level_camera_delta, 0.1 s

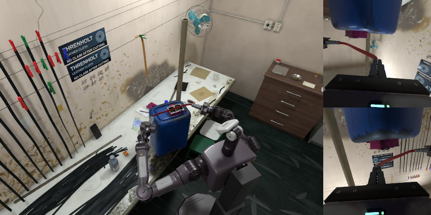R 269 1147 1228, -92 0 40, -40 -1 -92, 2. L -58 1145 1076, 28 0 96, -96 0 28, 2. Base. Camera 1706, 1 69 72, 100 -1 0

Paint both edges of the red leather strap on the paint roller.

R518495470504482501499 L519497471503518502498 B500500500
